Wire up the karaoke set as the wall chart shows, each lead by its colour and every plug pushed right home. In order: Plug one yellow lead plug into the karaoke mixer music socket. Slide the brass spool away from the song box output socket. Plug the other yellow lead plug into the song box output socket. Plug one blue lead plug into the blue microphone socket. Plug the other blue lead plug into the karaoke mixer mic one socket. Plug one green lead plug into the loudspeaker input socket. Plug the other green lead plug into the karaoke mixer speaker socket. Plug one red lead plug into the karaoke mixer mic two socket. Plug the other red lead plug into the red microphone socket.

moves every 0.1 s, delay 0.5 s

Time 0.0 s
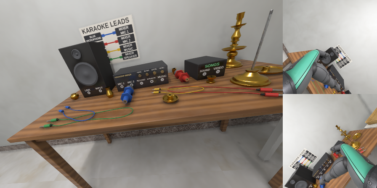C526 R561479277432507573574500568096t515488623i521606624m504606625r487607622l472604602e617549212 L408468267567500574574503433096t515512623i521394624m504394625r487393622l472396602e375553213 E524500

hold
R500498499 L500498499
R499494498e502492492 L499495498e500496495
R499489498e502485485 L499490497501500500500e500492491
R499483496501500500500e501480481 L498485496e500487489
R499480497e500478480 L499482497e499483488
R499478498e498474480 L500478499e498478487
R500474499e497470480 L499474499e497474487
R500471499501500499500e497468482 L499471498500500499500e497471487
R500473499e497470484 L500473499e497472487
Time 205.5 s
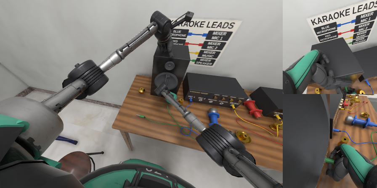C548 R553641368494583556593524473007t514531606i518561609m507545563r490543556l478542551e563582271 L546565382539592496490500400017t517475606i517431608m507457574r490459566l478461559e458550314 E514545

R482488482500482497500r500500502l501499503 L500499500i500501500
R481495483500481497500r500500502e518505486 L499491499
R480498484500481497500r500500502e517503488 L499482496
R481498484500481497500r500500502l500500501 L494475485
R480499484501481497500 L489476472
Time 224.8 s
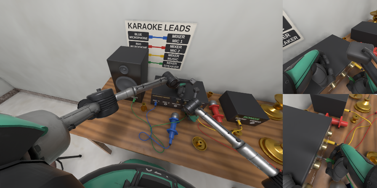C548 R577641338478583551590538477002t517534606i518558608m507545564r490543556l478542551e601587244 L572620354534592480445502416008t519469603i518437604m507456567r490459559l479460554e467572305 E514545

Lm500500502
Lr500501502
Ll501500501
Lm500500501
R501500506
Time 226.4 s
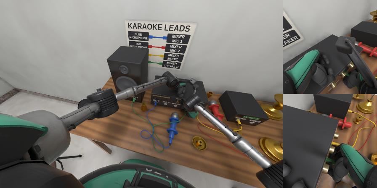C548 R578641343478583550590538477002t515535606i518558609m507545562r490543556l478542551e600586248 L572619354534592480445502416007t519469602i518437604m507457572r490460565l479461558e467571305 E514545

R502501505500500499500t501498500 L499502501i499494504m500500502r500500501l500500501
Rt501497500i500501500 L499496501t498507503
R500501500t500497500i499502500 L499490500t498506503i499494503
Rt500493501i499509500m500499503r500499502l500499501 L497483499i499496501
Rt500489501i498514499m500499507r501497503l501498505 L493481497500501499500t499500500i499500500
Rt501493501i499509499m500499508r500498506l500499503 L479488491499502499500t500499499i500501499
Rt502498500i500503499m500500506r500499504l501498503 L465497484499503500500
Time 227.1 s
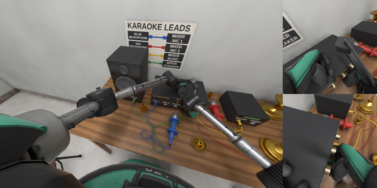C548 R578641342478583551590537477004t515533605i518559608m507545562r490543556l478542551e599586246 L571619353533592479445500416012t518472605i518434607m507457574r490460566l479461559e466570304 E514545

Rm500500505r500500503l501498503 L455504479499504500500
R500499499m499500502r500500502 L452508477499504499500t500503500i500497500
R500493496500499500500m499500503r500500502l500500502 L451510477498504499500t499508501i499492500e446506490
R498484493500498500500m499500503r500500502 L451511477498504499500t498512506i498488506e447502488
R493474491500495499500m500500502r500500502l500500501 L451511476498505500500t498509505
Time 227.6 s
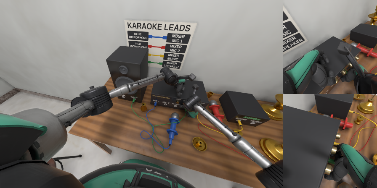C548 R577641342478583551590537477019t516523606i517570607m507543570r490540561l478540555e599586246 L565612350533592478444500417018t517476606i517430608m507457575r490460566l479461560e460570306 E514545

R486468491500492498500r500500502l500500502 L451511476498505500500
R477467496501488497500m500500499 L451510477498504499500t500502502
R469471502501485496500 L451511477498504499500t500501501
R465475506501483496500e497495514 L451511477498504499500
R464478508502483496500e495495516 L451510477498504499500
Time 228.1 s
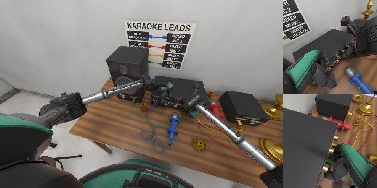C548 R577637340478583550590537479018t517524606i517571607m506543575r490540564l478539558e600585245 L541616339533591475439500421032t516485610i515420612m507457575r490460566l479461560e433574301 E514545

R464480509502483496500e493495517 L453510478498504499500
R463480509502483496500 L456510479498504500500
R464480509501483496500 L463508482498504500500
R465481509501483496500 L472506486
R466481510502483496500 L485503493
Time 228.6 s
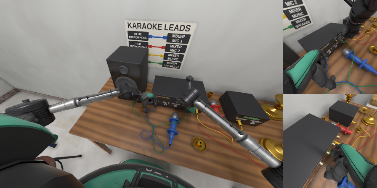C548 R563621340471584546595531502018t517524606i517571607m506543574r490540566l478539560e602583248 L516621327532590471434499425036t515488612i515418614m507457575r490460566l479461560e409571290 E514545

R467483509502484496500e490493518
R473486507501487497500e492493516 L500500500
R480489505501491498500e493494511
R488493503501495499500
hold
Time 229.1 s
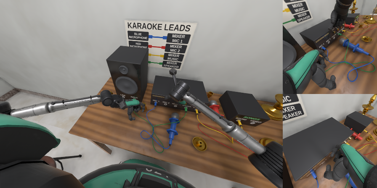C548 R544611344465585539592523531018t517524606i517571607m506543574r490540566l478539560e597581257 L498625318531589468430499429036t515489612i515418614m507457575r490460566l479461560e393561280 E514545

hold
hold
hold
hold
B500498500
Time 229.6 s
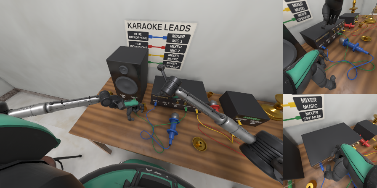C548 R533606347463586534586518547018t517524606i517571607m506543574r490540566l478539560e592578263 L497625317531589467430498429036t515489612i515418614m507457575r490460566l479461560e392560279 E514545

B500494500
B499488500
B498481500
B497474500
B497468501
B497462501
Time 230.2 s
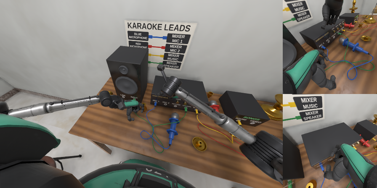C548 R534606347463586534586518547018t517524606i517571607m506543574r490540566l478539560e593578263 L497625317531589467430498429036t515489612i515418614m507457575r490460566l479461560e392560279 E514545

B497457500
B496452500
B495447501
B495443501
B495441500
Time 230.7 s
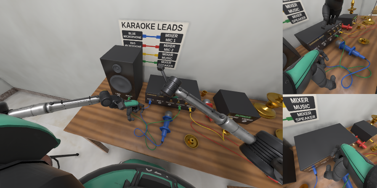C548 R534606347463586534586518547018t517524606i517571607m506543574r490540566l478539560e593578263 L497625317531589467430498429036t515489612i515418614m507457575r490460566l479461560e392560279 E514545

B495438500
B494436501
B494435501
B495435501
B495436500
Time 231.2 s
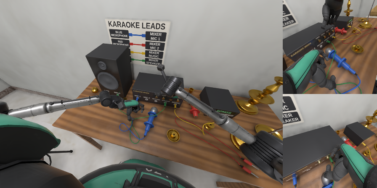C548 R533606347463586534586518547018t517524606i517571607m506543574r490540566l478539560e590578264 L497625317531589467430498429036t515489612i515418614m507457575r490460566l479461560e389560280 E514545

B495437500
B494439500
B495441501
B495445501
B496449501
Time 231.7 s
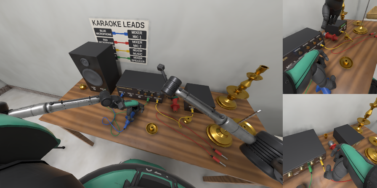C548 R533606347463586534586518547018t517524606i517571607m506543574r490540566l478539560e589578265 L497625318531589467430498429036t515489612i515418614m507457575r490460566l479461560e389560281 E514545

B496454500
B496459500
B497465500
B498470501
B498477500
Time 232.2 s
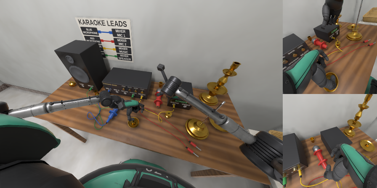C548 R533606347463586534586518547018t517524606i517571607m506543574r490540566l478539560e589578264 L497625318531589467430498429036t515489612i515418614m507457575r490460566l479461560e389560280 E514545

B498483500
B499491500
hold
hold
R498495500500497499500 L506500496
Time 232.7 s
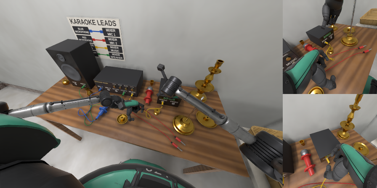C548 R533606347463586534586518547018t517524606i517571607m506543574r490540566l478539560e591578264 L497625318531589467430498429036t515489612i515418614m507457575r490460566l479461560e390560280 E514545

R500490498501494499500 L517500491
R502483497502491499500 L528501484
R502480496503488499500 L535501480
R500476496503486498500 L540501477
R500475496503485498500 L542502477501501499500
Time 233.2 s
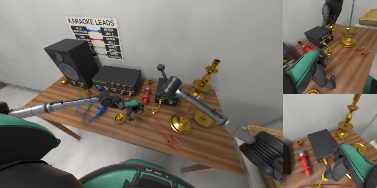C548 R533606347463586534586518547018t517524606i517571607m506543574r490540566l478539560e593578263 L497625317531589467430498429036t515489612i515418614m507457575r490460566l479461560e392560279 E514545

R499476497503487498500 L543502476
R500481497502489498500 L544502475
R501486498501492499500e509491499 L544503474
R500490498501494499500 L542505476
R500495499 L534510481
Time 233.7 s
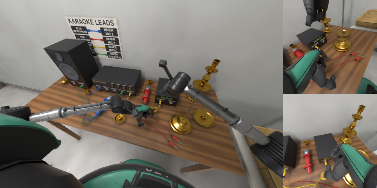C548 R533596345459586530576513564018t517524606i517571607m506543574r490540566l478539560e597575262 L513626308531589467430498429036t515489612i515418614m507457575r490460566l479461560e399569282 E514545

R500498499500499500500 L525515485501500499500
L513516492
R499500500 L505514497
L500509499
hold
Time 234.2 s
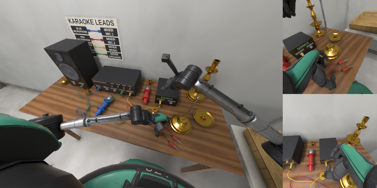C548 R533588344457586526565509575018t517524606i517571607m506543574r490540566l478539560e602571261 L535628296531589467429499430036t515489612i515418614m507457575r490460566l479461560e416584283 E514545

hold
hold
hold
L500503491500499500500t500503504i500497504
L500507481500498500500t500506510i500493511
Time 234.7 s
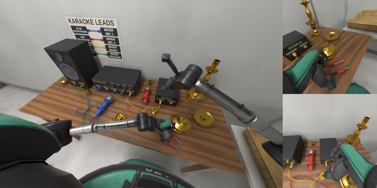C548 R533588344457586526565509576018t517524606i517571607m506543574r490540566l478539560e602570261 L540634293532589468429500429036t515489612i515418614m507457575r490460566l479461560e422590281 E514545

L501512472500497501500t502505509
L501515471500496501500t500503506
L501517480e501508485
L500516491e500504493
L500510499t500501500e500501498
Le500501499
hold
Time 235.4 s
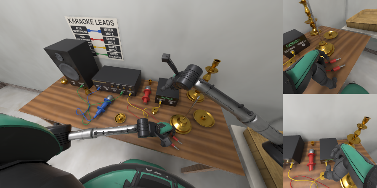C548 R533588344457586526565510576018t517524606i517571607m506543574r490540566l478539560e602570261 L540637287533589468431500428046t515494621i515410623m507457575r490460566l479461560e422592276 E514545

hold
hold
hold
L500500500
hold
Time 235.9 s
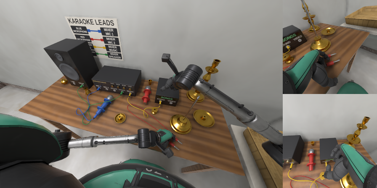C548 R533588344457586526565510576018t517524606i517571607m506543574r490540566l478539560e602570261 L541643282533589469433499426047t515495623i515411625m507457575r490460566l479461560e423595272 E514545

hold
L501501500
L500503500
L500505500
L500506500
L500506499
L500500500
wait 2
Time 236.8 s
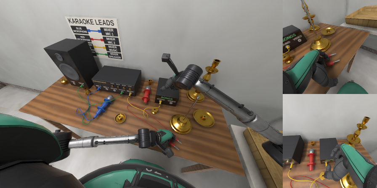C548 R533588344457586526565509576018t517524606i517571607m506543574r490540566l478539560e602570261 L541643282533589469433499426047t515496623i515411625m507457575r490460566l479461560e423595272 E514545

hold
hold
Li500500499
hold
L498499497500499500500
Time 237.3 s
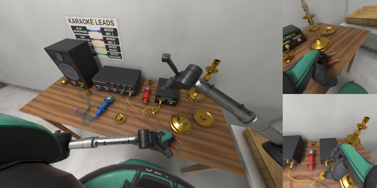C548 R533588344457586526565509576018t517524606i517571607m506543574r490540566l478539560e602570261 L541644282533589469433500426047t515496623i515411625m507457575r490460566l479461560e423595271 E514545

L495498494
L493498492
L493498492
L493500492
L493500492
L495500494t500497496i500506491
Lt500491488i501512484
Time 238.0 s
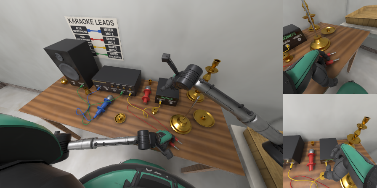C548 R533588344457586526565509576018t517524606i517571607m506543574r490540566l478539560e602570261 L540644280534589469433500425047t515496623i515411624m507457575r490460566l479461560e421595270 E514545

L502498502t500489484i501511486
L507495508t501489488i501510493
L510493511t501490494i500503498
L510492510t501497498i501505499
L507494508t500497499
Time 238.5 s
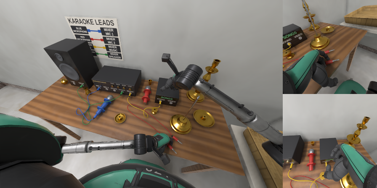C548 R533588344457586526565509576018t517524606i517571607m506543574r490540566l478539560e602570261 L537644277534589470433500425045t515495622i515413622m507457575r490460566l479461560e419595268 E514545

L505496506i500503500
L503499504t500498500
L502501502t500501500i500501500
L501502501t500499499i500503499m500500499r500500499l500500499
L500502500t500499500i500499500r500500501l501500500
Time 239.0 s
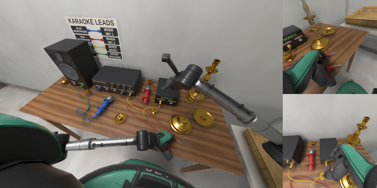C548 R533588344457586526565509576018t517524606i517571607m506543574r490540566l478539560e602570261 L540642280534589469433499425022t517479607i517427607m507457575r490460566l479461560e422595270 E514545

L500501500t500498500i500501500r500499500
L500501500i500498501r500500501l500500501
Lm500500501
Li500499500
hold
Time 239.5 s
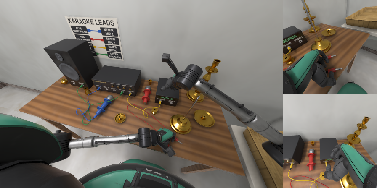C548 R533588344457586526565509576018t517524606i517571607m506543574r490540566l478539560e602570261 L541641282534589469433500426019t516478606i517431607m507457574r490460566l479461559e423595272 E514545

L500500500501502500500
L499500500501505499500
L498501500500509499500
L498503500500511500500
L499507501500510500500
L499513501
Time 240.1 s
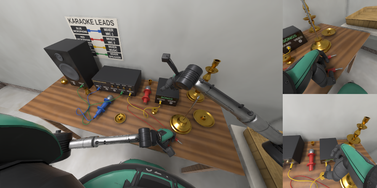C548 R533588344457586526565509576018t517524606i517571607m506543574r490540566l478539560e602570261 L542642282533589470433500426018t516476606i517430607m507457575r490460566l478461560e424595272 E514545

L499511500
hold
L500501500
hold
hold
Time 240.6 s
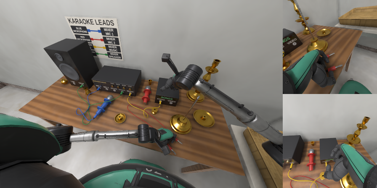C548 R533588344457586526565509576018t517524606i517571607m506543574r490540566l478539560e602570261 L541644282529589466423501437018t516476606i517430607m507457575r490460566l478461560e423592277 E514545

L500501500
L500503500
L500505499
L500506500
L500506500
L500506500
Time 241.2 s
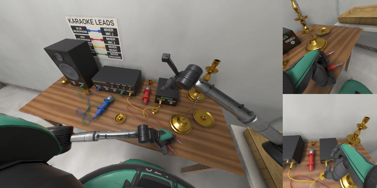C548 R533588344457586526565509576018t517524606i517571607m506543574r490540566l478539560e602570261 L541647282529589465423501437018t516476606i517430607m507457575r490460566l478461560e423592277 E514545

L500500500
Lt500501501
L500499500
hold
hold
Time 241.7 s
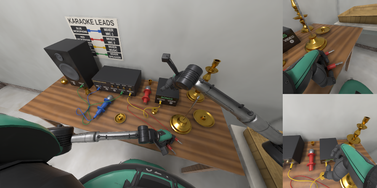C548 R533588344457586526565509576018t517524606i517571607m506543574r490540566l478539560e602570261 L541649282529589465423501437018t517476606i517430607m507457575r490460566l478461560e424593276 E514545

hold
L500501500t500498500i500502500
L501501500499501501500t500495500i500505500
L501501500
L501501500500500500500t500496500i500505500
L500501500i500504500
Lt500498500i500504500
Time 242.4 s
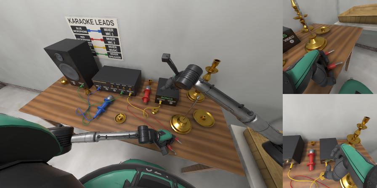C548 R533588344457586526565509576018t517524606i517571607m506543574r490540566l478539560e602570261 L541649282529589465423501437018t517477606i517430607m507457575r490460566l478461560e424593276 E514545

Lt500498500i500504500
Lt500497500i501504500
Lt500496500i501504500
Lt500496500i501504500
Lt500501500i499500500
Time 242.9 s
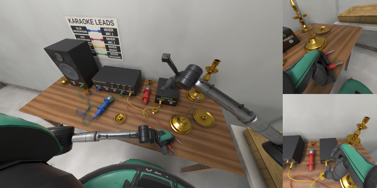C548 R533588344457586526565509576018t517524606i517571607m506543574r490540566l478539560e602570261 L541649282529589465422500437010t517472606i518436607m507457575r490460566l478461560e424593277 E514545

Lt500497499i500503499m500500499r500500499l500500499
Lt500494497i501506496m500500497r500500497l501500497
Lt501490496i502509496
Li502508496m500500497r500500497l501499497
L500499500t500495498i501506498m500500497r500500497l501499497
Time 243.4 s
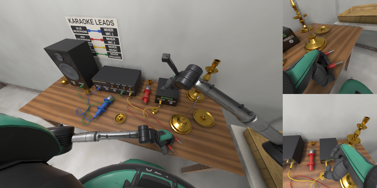C548 R533588344457586526565509576018t517524606i517571607m506543574r490540566l478539560e602570261 L541649282529589465422500437005t518468606i519441608m507457575r490460566l478461560e424593277 E514545

L500491500500499500500t500496499i500505499m500500497r500500497
L500481500499498501500m500500497r500500497l500500498
L497469503499496501500m500500497r500500497l500500498
L491464507499493501500m500500497l500500498
L480467517497489501500i501506497m500500497r500499498l500499498
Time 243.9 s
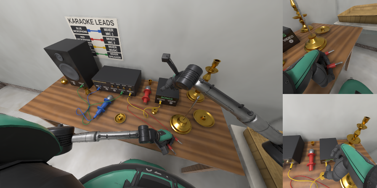C548 R533588344457586526565509576018t517524606i517571607m506543574r490540566l478539560e602570261 L541649282529589465422500437002t518467606i519442607m507457572r490460563l479461557e424593277 E514545

L470476525496485502500t500495497i501507496m500500497
L464484532495483502500t500493497i501508496m500499498r499499498l500499499
L462489533495483502500t501492496i502509495m500499498r499499499l500499499e471481499
L461492534495483502500m500499499
L461493533495483502500r500499499
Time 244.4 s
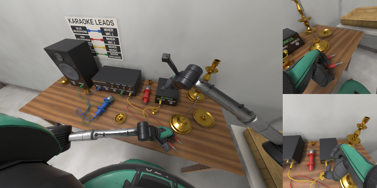C548 R533588344457586526565509576018t517524606i517571607m506543574r490540566l478539560e602570261 L539638284530589466426498432003t518467606i518442609m507456567r491460559l479460553e421592277 E514545

L460493533495483502500t501492496r500499499
L460493533495483502500t501495498i501506497r500499499
L461493534495482503500t500497498i500505497r500499499
L461493533495482503500
L461493533495483502500i501505497
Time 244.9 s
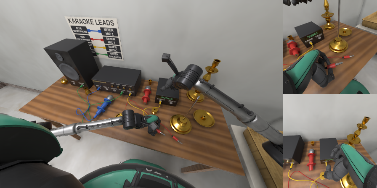C548 R533588344457586526565509576018t517524606i517571607m506543574r490540566l478539560e602570261 L520630301537587468451489413003t518466606i519442608m507455563r490459557l478458551e405581275 E514545

L461494533495483502500
L461493533495483502500e488479501
L462493533495483502500e489480502
L463493532495483502500
L465494530496484502500
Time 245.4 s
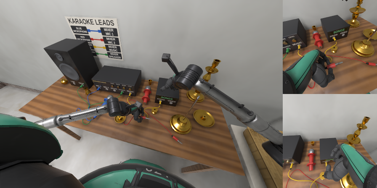C548 R533588344457586526565509576018t517524606i517571607m506543574r490540566l478539560e602570261 L502626316542586472478480405003t518466606i518442608m507455563r490457556l478458551e397573274 E514545

L471494524497487502500
L478496518497490502500
L488498510
hold
hold
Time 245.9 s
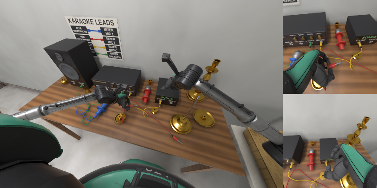C548 R533588344457586526565509576018t517524606i517571607m506543574r490540566l478539560e602570261 L480623335548585478510470405003t518466606i519442608m507455563r490457556l478458551e390561274 E514545

hold
hold
B501506500
B503517499
B506529499
